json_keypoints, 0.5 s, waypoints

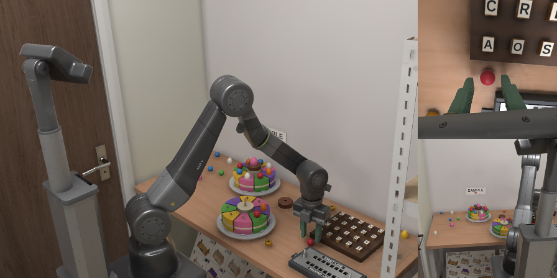R 511 -247 36, 0 0 -100, 18 -98 0, 39. Base. Camera -555 -1050 999, 58 70 -41, 75 -66 -7
{"arm": {"points": [511.7, -247.3, 156.4, 506.1, -217.9, 36.5, 516.5, -276.1, 36.4]}, "base": [0.0, 0.0, 0.000]}

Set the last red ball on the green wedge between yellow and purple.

{"arm": {"points": [510.9, -247.0, 135.3, 505.5, -217.7, 15.3, 515.9, -275.9, 15.2]}}
